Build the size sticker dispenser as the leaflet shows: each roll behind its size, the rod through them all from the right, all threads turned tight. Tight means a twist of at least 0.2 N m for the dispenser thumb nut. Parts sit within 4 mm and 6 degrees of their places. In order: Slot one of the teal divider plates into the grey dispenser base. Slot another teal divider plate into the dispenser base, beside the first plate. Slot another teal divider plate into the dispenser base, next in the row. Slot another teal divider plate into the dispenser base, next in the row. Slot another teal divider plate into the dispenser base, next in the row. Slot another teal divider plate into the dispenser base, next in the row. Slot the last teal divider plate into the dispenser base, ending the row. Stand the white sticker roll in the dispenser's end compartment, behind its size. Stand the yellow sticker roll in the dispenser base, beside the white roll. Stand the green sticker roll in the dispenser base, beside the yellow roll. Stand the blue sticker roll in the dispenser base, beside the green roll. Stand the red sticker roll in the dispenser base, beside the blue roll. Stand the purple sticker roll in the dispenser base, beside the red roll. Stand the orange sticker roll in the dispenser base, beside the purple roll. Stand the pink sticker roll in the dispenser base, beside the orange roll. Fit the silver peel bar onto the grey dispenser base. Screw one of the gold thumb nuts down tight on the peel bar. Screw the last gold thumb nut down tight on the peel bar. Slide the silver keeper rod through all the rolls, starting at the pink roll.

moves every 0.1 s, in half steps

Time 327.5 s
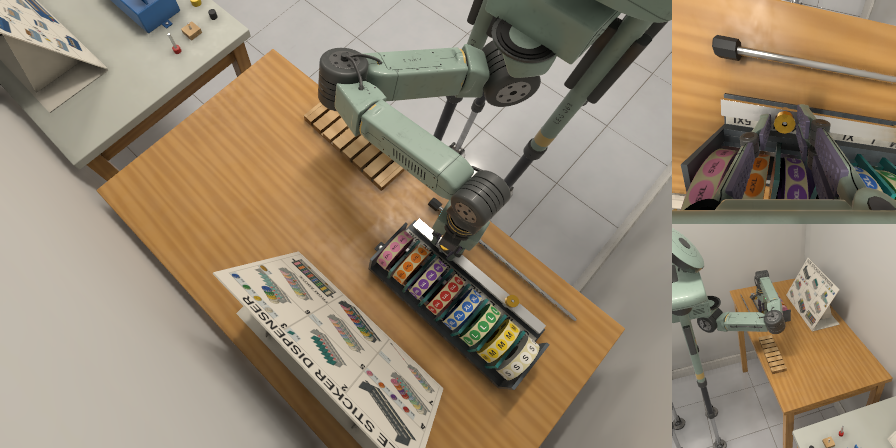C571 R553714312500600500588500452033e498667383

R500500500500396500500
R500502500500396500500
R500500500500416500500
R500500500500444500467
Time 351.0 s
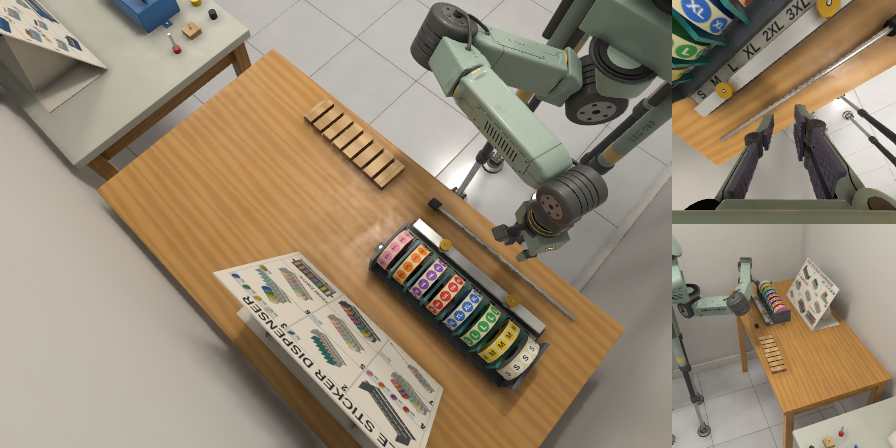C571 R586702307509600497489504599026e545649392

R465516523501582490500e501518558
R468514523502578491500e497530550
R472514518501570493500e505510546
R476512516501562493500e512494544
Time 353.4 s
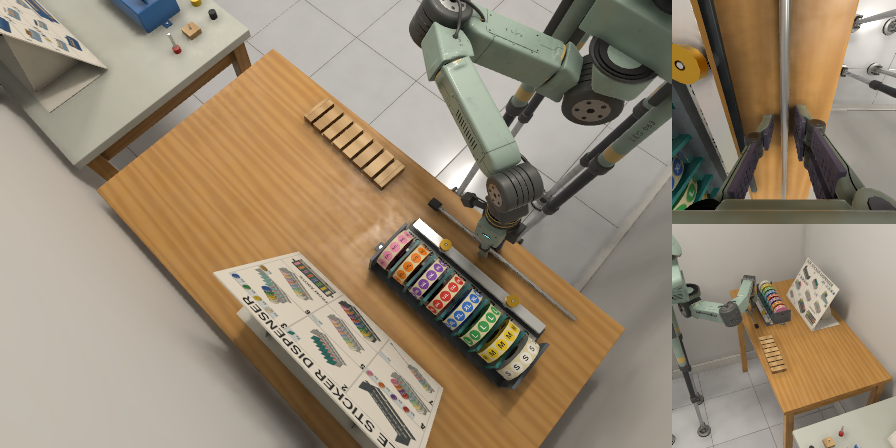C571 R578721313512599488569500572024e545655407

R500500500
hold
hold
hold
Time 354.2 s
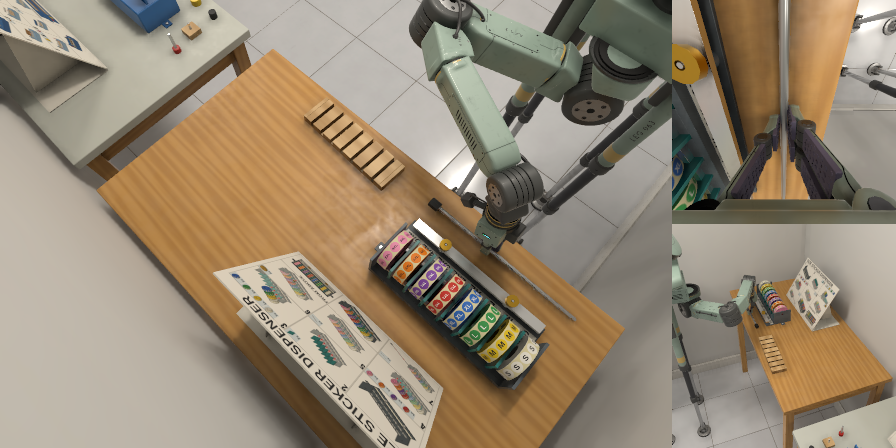C571 R578721313512598488569500572010e545655407

hold
hold
R500484500
R497464500
R489436504e509484508
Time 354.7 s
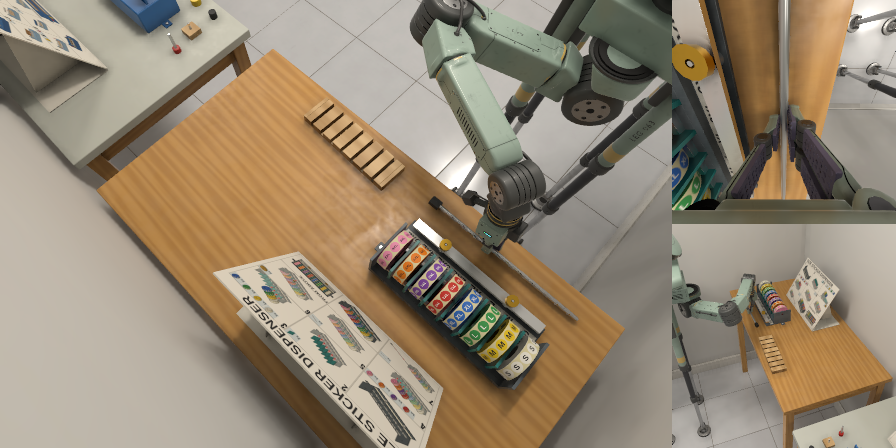C571 R578718313512599488569500572009e546653408

R481412507e513478516
R467404514e515478523
R451404521
R432422529
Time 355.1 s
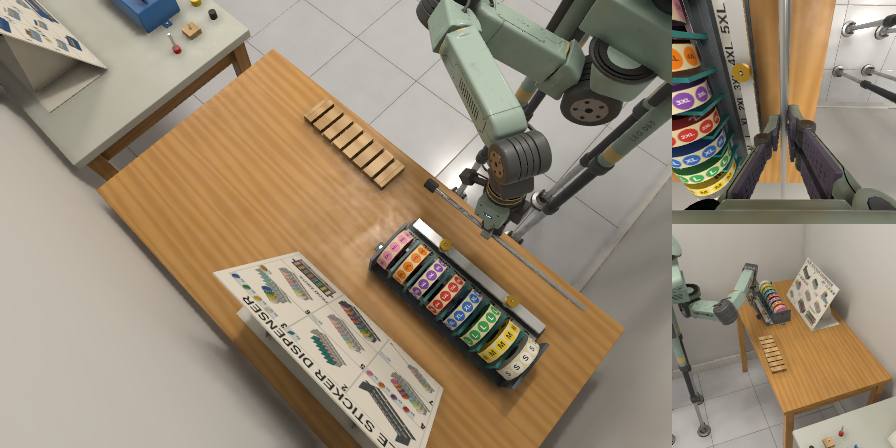C571 R573700316512598488569500572009e549649413

R416444534
R403466538500500500500
R397484542
R396496543
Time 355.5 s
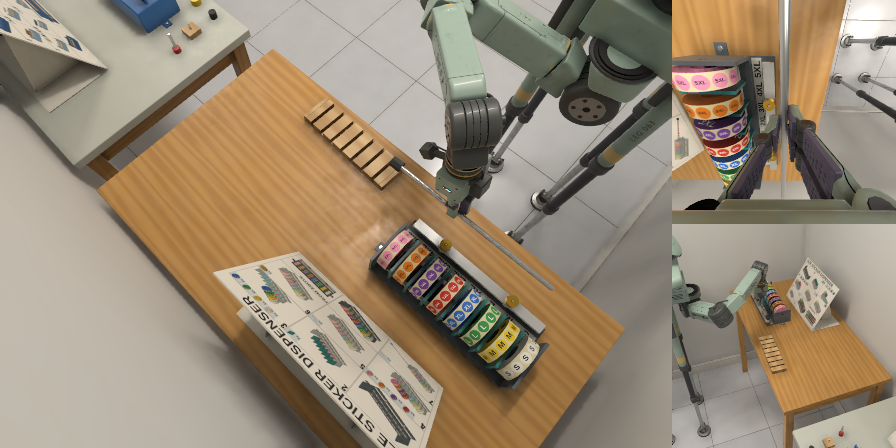C571 R550689325513598488569500573009e551650420

R397500542500502500500e499526520
R395500545
R392502545
R396502543
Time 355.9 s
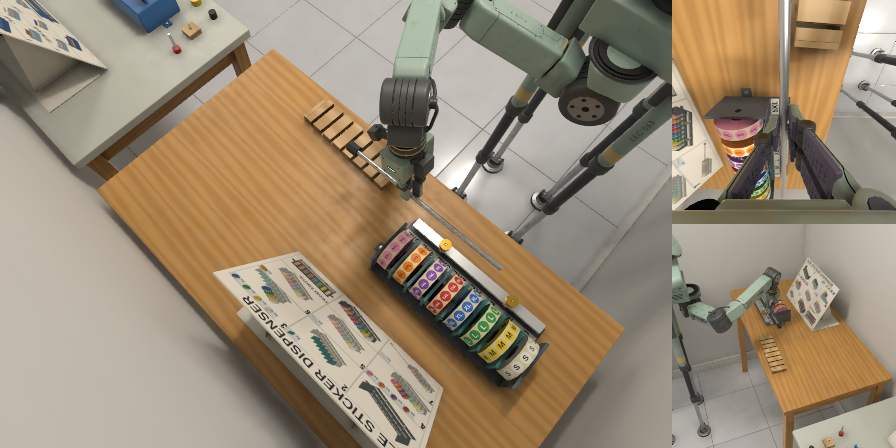C571 R528689334514598487569499573009e551655423

R396500543
R397500542
R396502543e494494482
R394502542e495486475
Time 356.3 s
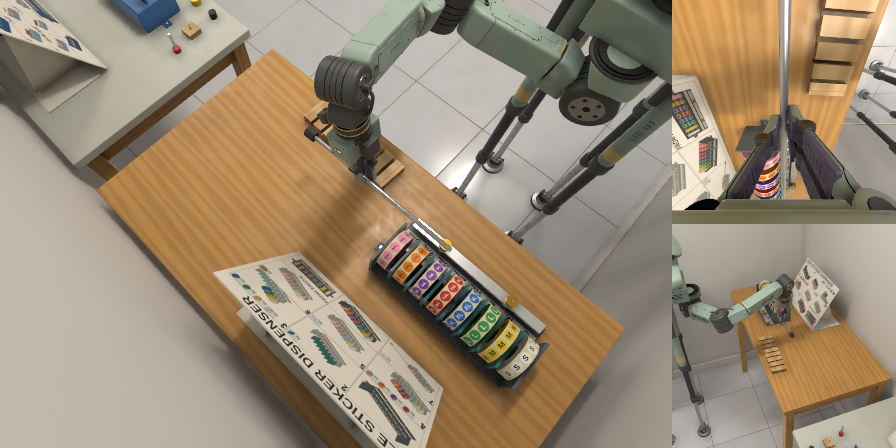C571 R508689342514598487569499572009e549656420

R396502543e490490465
R400512541500502503500e484504460
R405530538e481516458
R422556531e481528466
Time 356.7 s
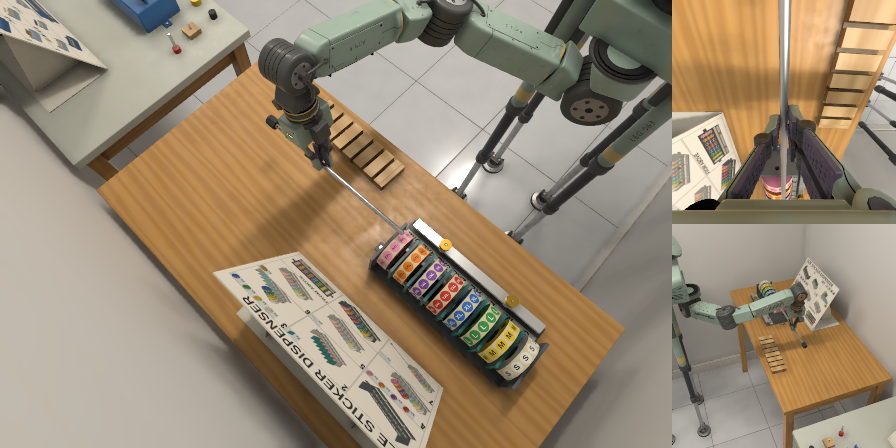C571 R483692352515598487569500572009e546657411

R442572522500500503500e484536481
R468564513e490530497
R489544504
R498520499
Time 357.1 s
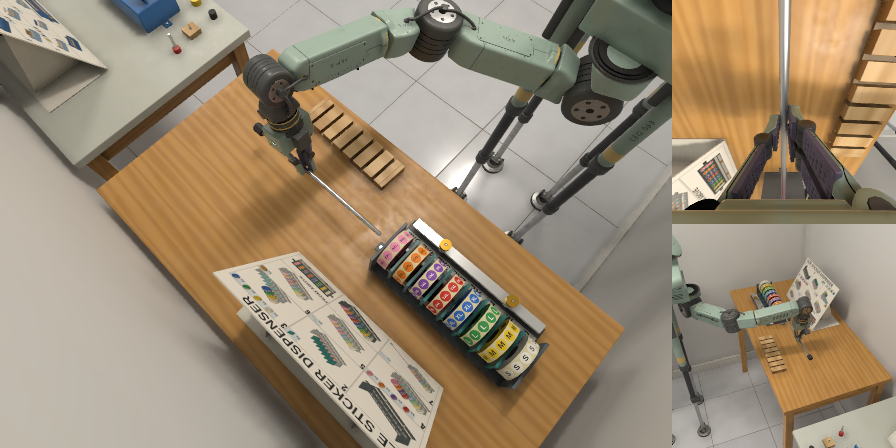C571 R475705356514598487569500572009e543663409

R500506500
hold
hold
hold
R503498497
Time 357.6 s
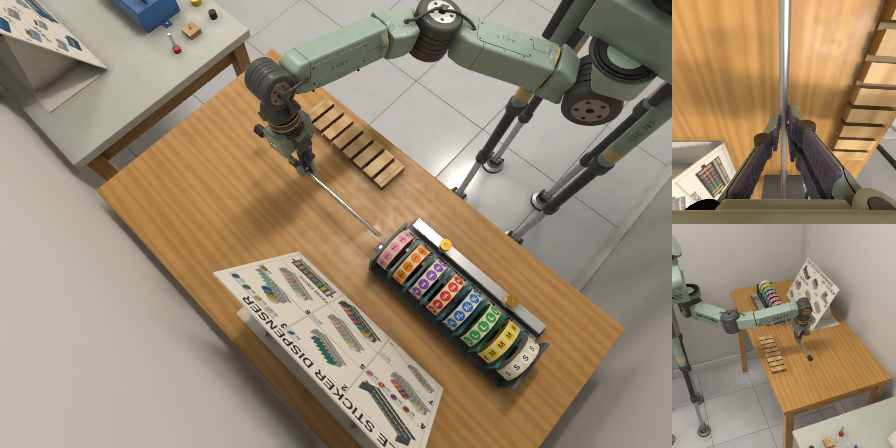C571 R475706356513598487569500572009e544663409

R504500495
R505500494
R508500494
R508498494
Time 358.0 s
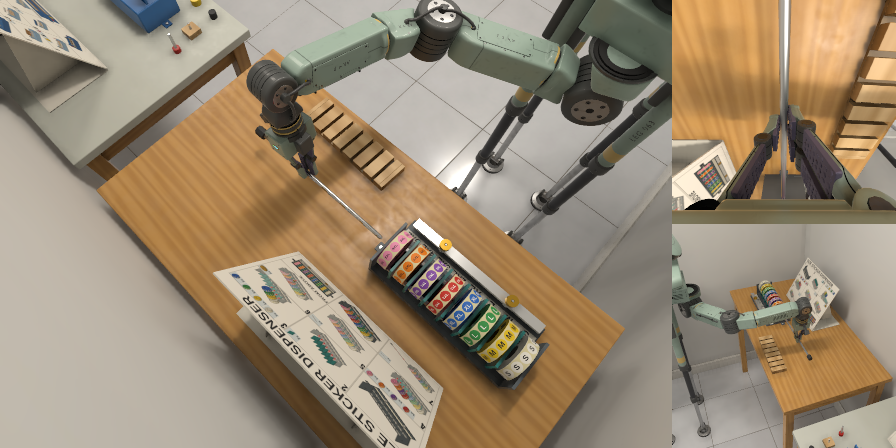C571 R477706354513598487569500572009e544663410

R508498494
R508500494
R508500494
R508500494
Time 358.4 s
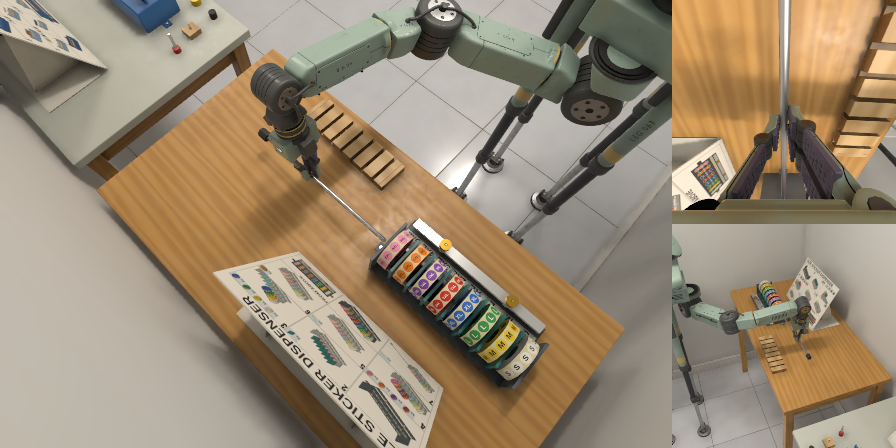C571 R478707353513598487569500572009e544663411

R508498491
R508498491
R508498494
R508498494
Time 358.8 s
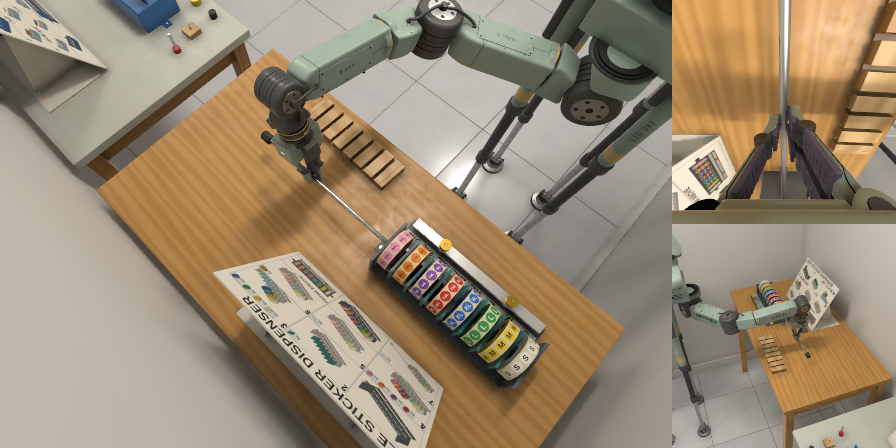C571 R480707351513598487569500572009e544663411

R508498494
R506498492
R504498495
R503498497
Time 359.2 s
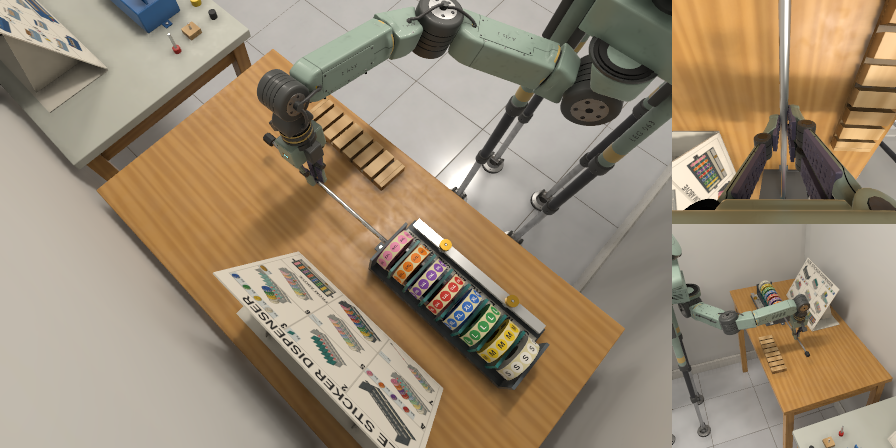C571 R481707350513598487569500572009e544663412

hold
hold
R511498491
R522498480
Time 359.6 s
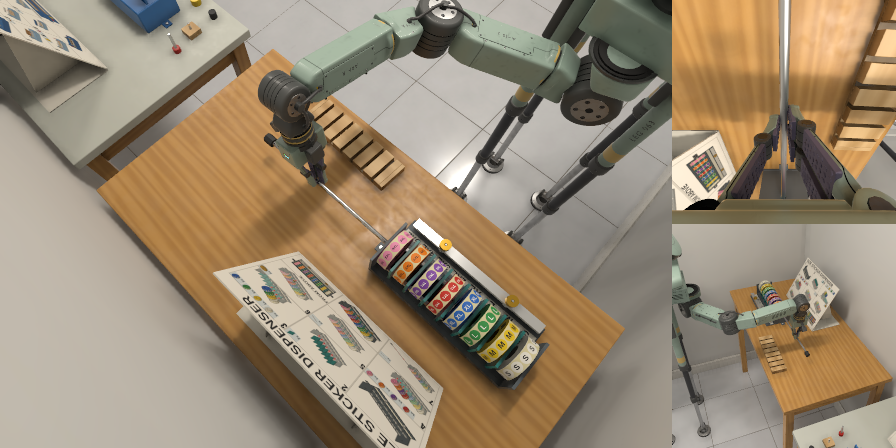C571 R482707349513598487569500572009e544663412

R533498470
R541498461
R543498458
R543498458
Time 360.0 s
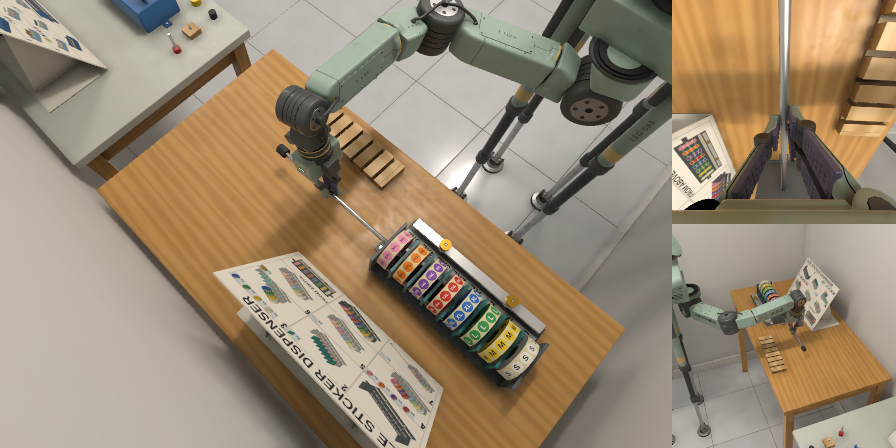C571 R491707341513598487569500572009e545663413

R544498456
R545498459
R545498459501500498500
R543498458
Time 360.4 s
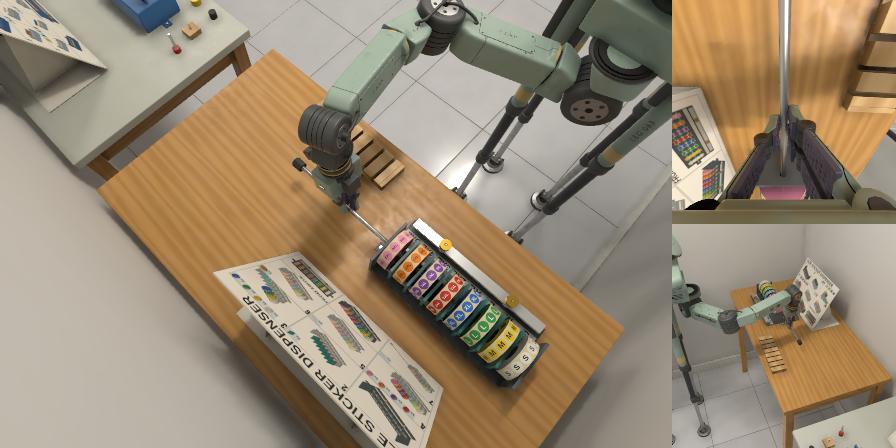C571 R501707332513598487570500572009e545662412

R544498456
R544498456
R544498456
R543498458
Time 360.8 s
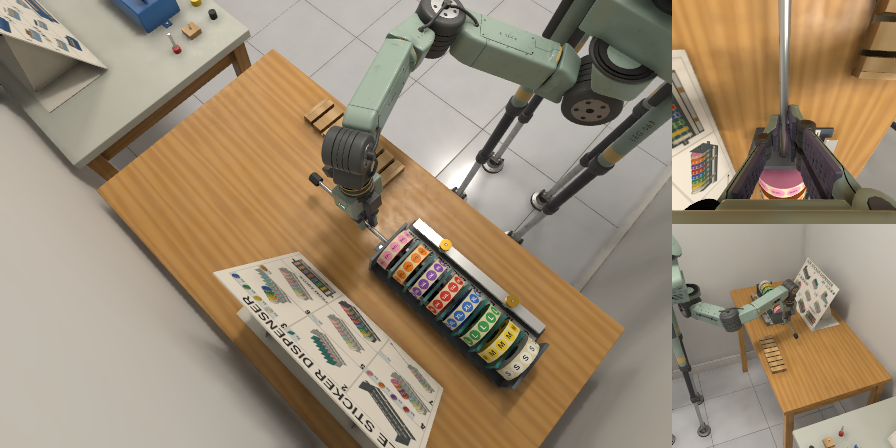C571 R509707323514598487569500572009e544661409

R535498467
R525498477
R513498488
hold
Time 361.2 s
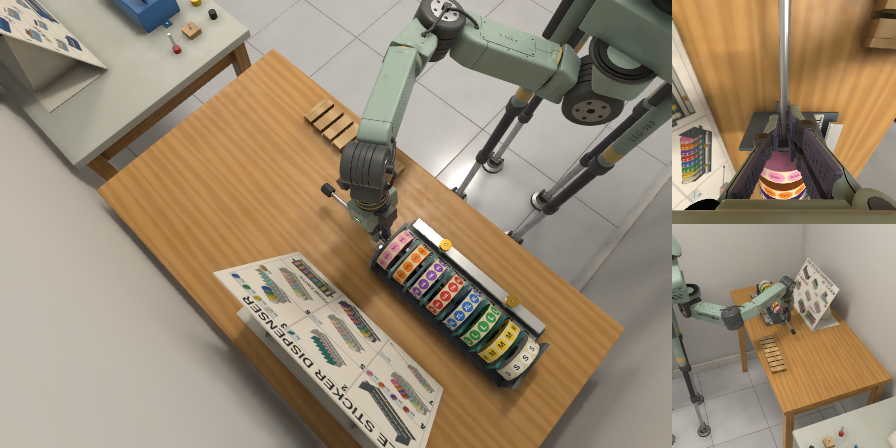C571 R516707317514598487569500572009e544660406

hold
hold
hold
R500500500500500500510
hold
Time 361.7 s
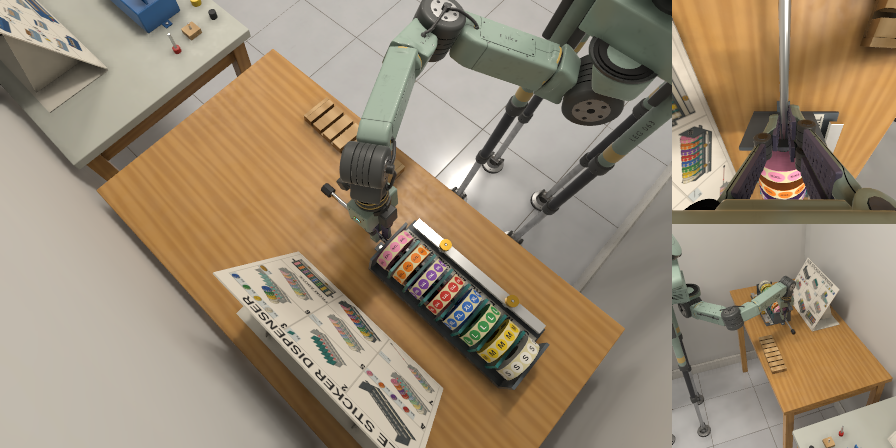C571 R516707317514598487569500572010e544660407

hold
hold
hold
hold
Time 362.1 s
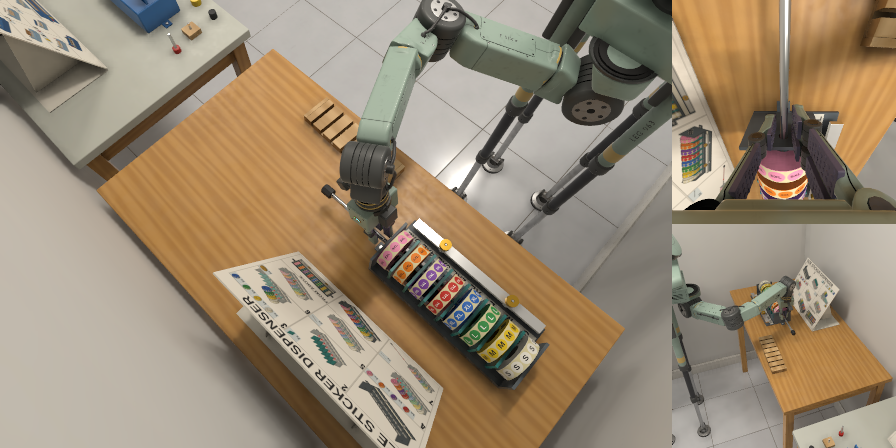C571 R516707317514598487569500572020e544660407

R496500505
R486502514
R470504530498500499500
R453506547
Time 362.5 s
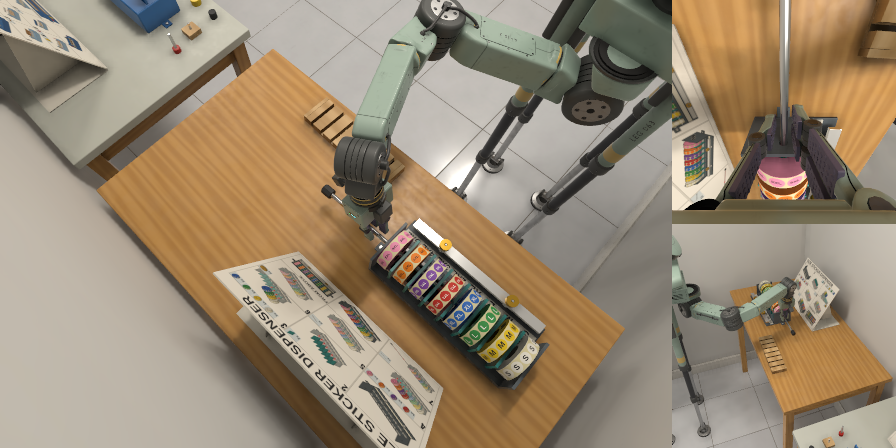C571 R513707320514598487569500572020e544661408

R441508558498500499500
R439508561498500499500
R448506550498500499500
R463504534e501514508
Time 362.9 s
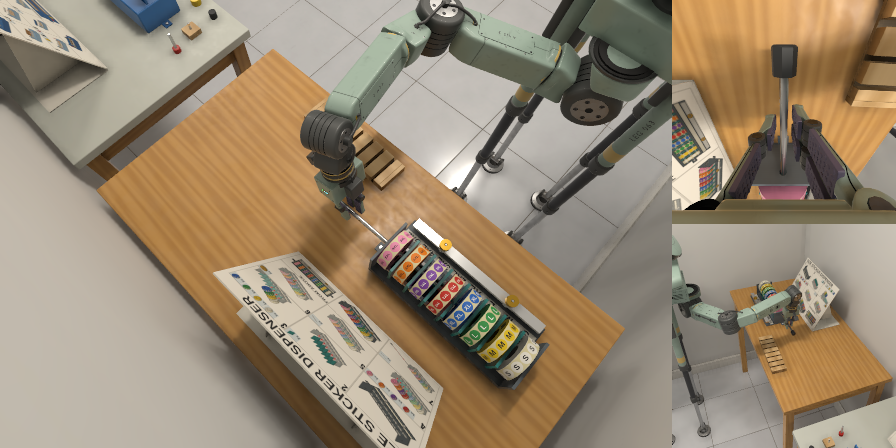C571 R500708332516598485569500572020e544663412

R479504522
hold
hold
R500498500500500500480
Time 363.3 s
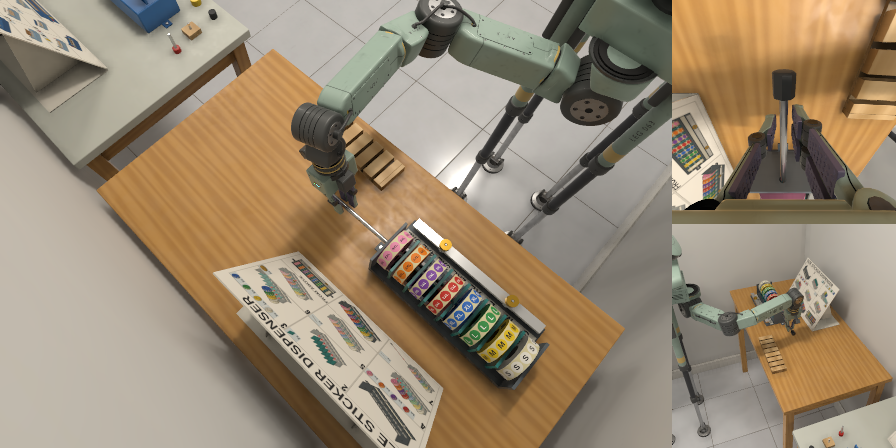C571 R498709335515598485569500572020e544664413

hold
hold
hold
hold
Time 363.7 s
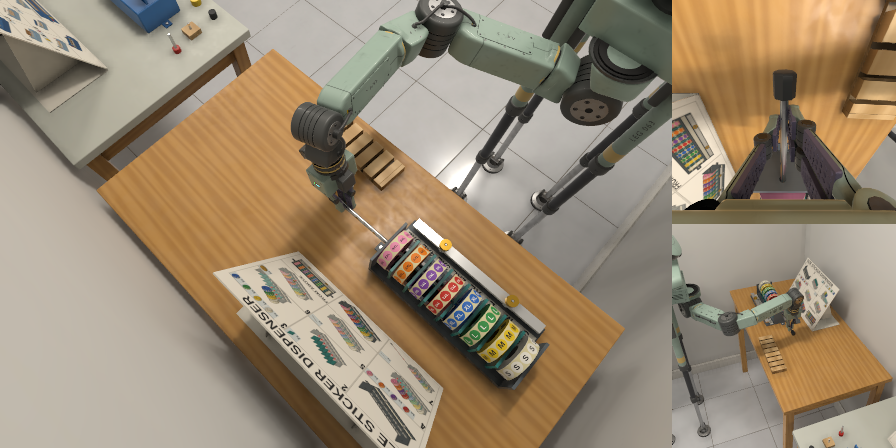C571 R498709335516598485569500572010e544664413

hold
hold
hold
hold
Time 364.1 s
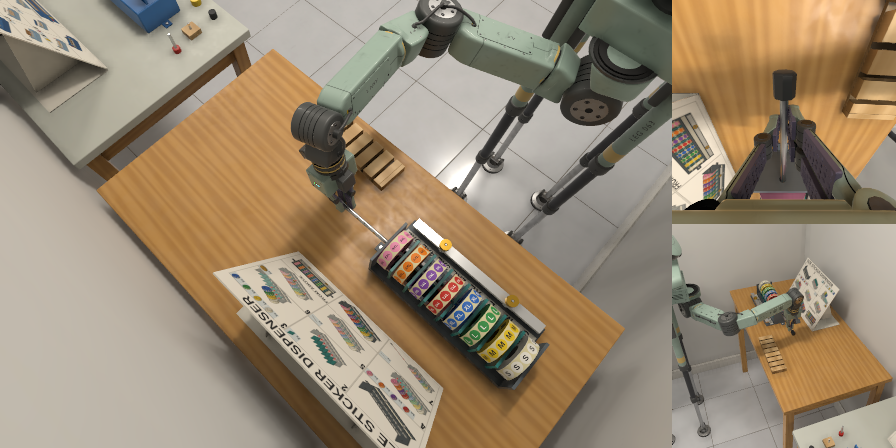C571 R498709335516598485569500572009e544664413

hold
R508498491502500501500
R517494483503500503500
R529494472503500503500
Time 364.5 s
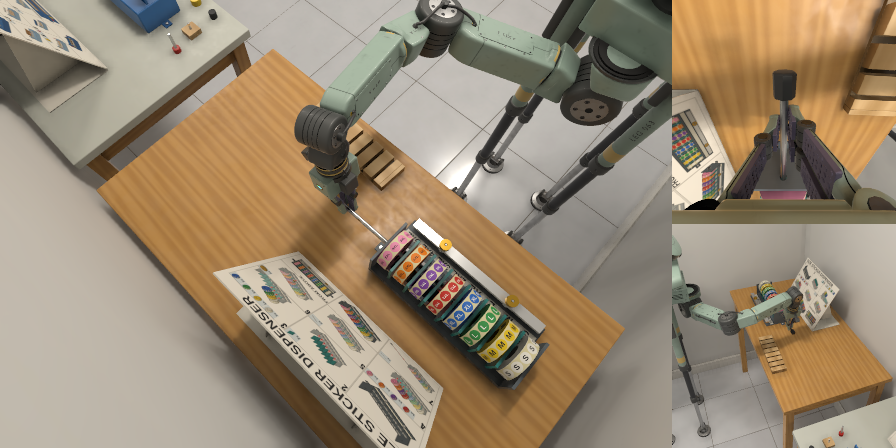C571 R499708333515598486569500572009e544663412

R538496464502500501500
R542498459
R543500458
R544500456
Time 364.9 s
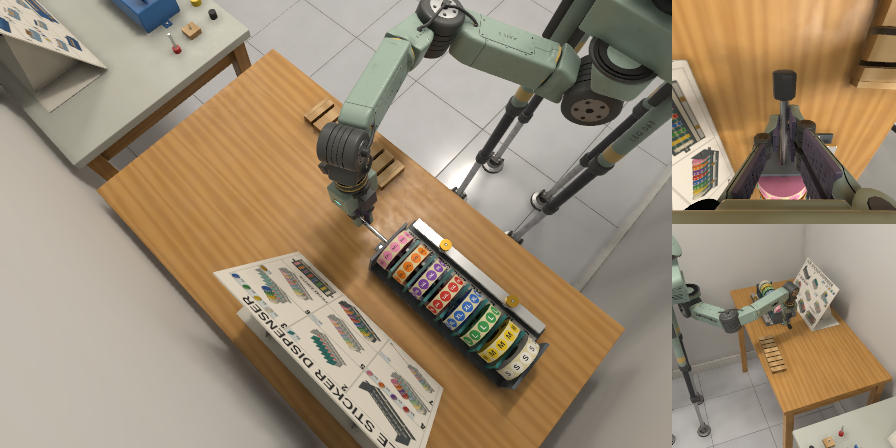C571 R508708324513598487570500572009e544662410

R542500459
R534500466500500500500
R526500475
R514500486
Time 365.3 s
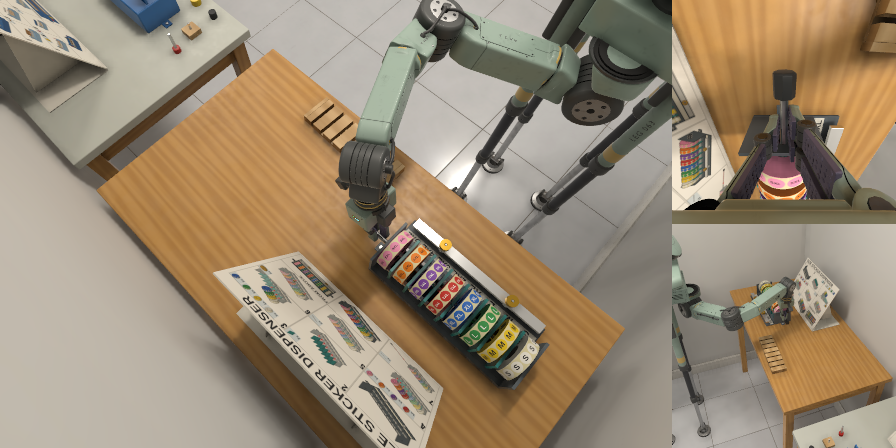C571 R516708317513598488570500572009e543660407

hold
hold
R499500502498500499500
R499500502498500499529
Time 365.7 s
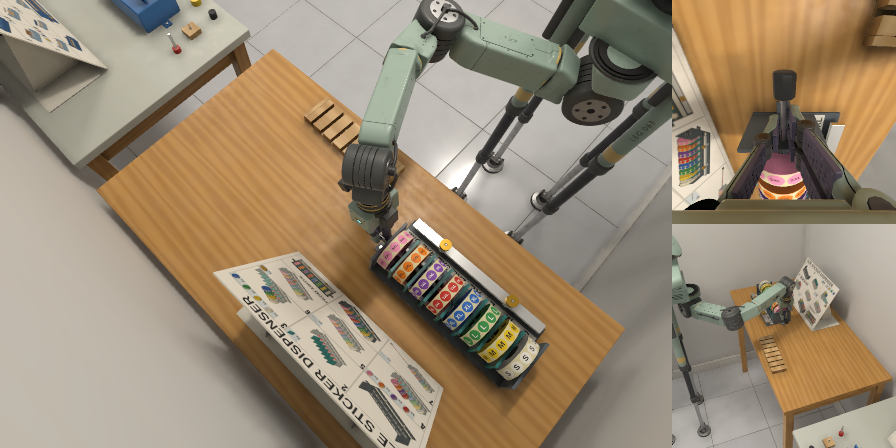C571 R517708316513598488570500572009e543660407

hold
R500500500
hold
hold
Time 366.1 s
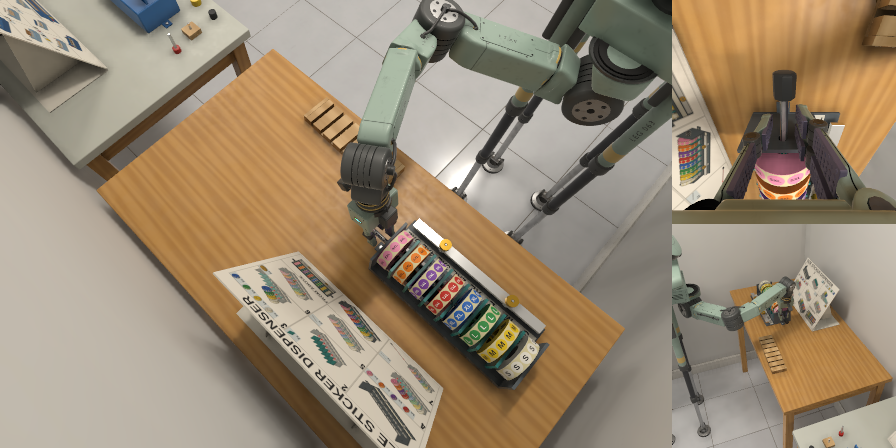C571 R516708316514598487570500572033e543661407

hold
R499500502
R491500508
R482502519
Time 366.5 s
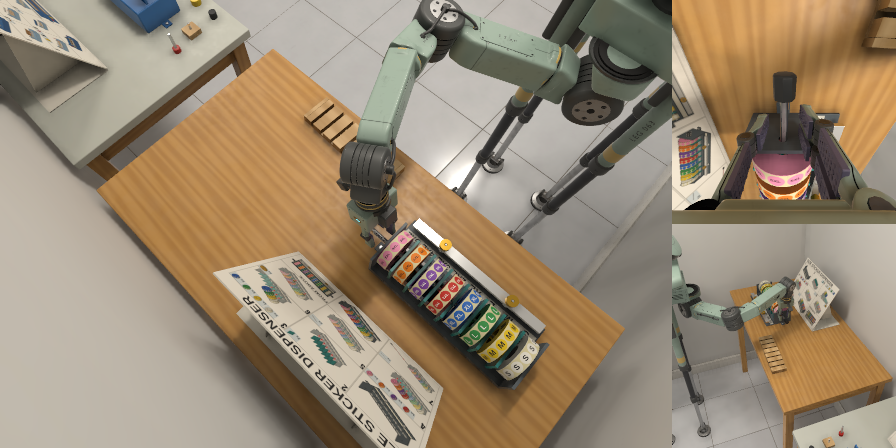C571 R516708317514598487569500572038e543661407

R466502534
R450502547
R445502553
R449502551
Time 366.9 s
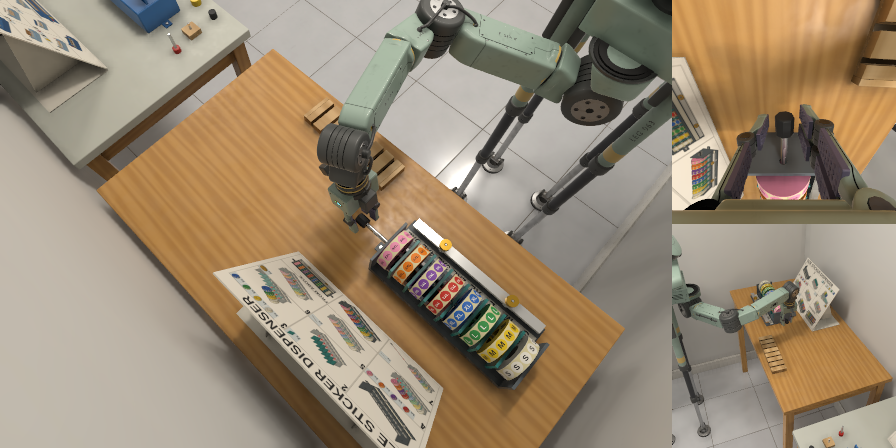C571 R506708327514598487570500572038e544662411

R461502537
R475502523
R488500511
hold
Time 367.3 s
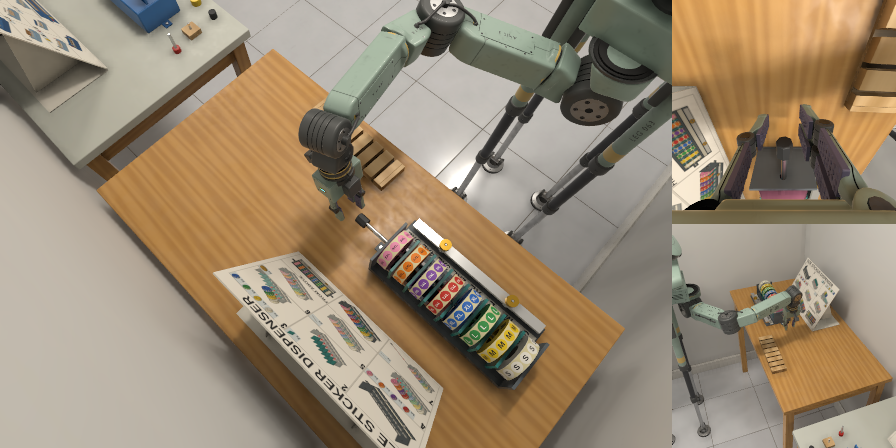C571 R500709332514598487570500572038e545662412

hold
R500500500500500500462
hold
hold
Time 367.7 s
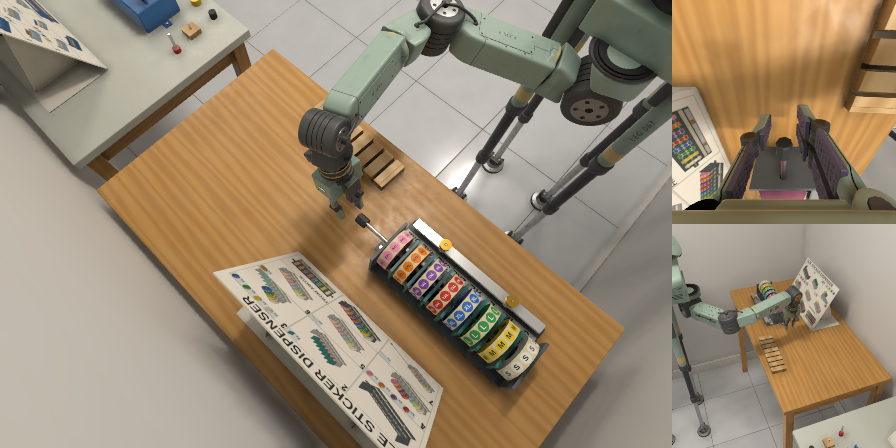C571 R500708333514598487570500572033e545662412

hold
hold
hold
hold
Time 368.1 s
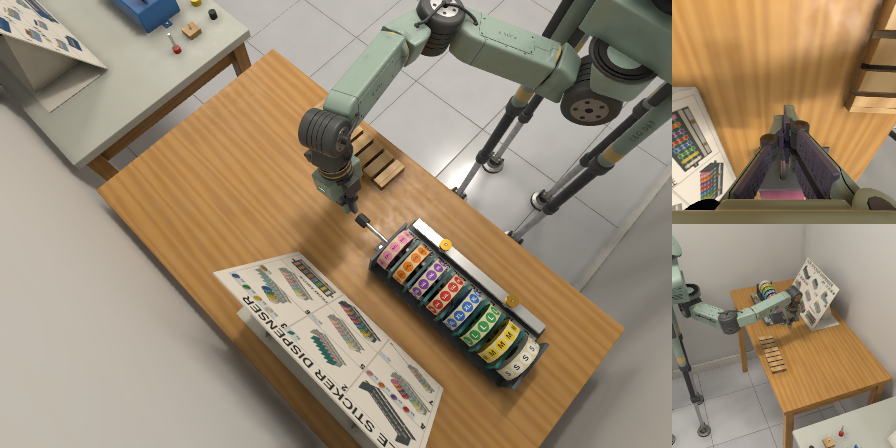C571 R500708332514598487570500572000e545662412

hold
R501500498
R506500490
R511500481
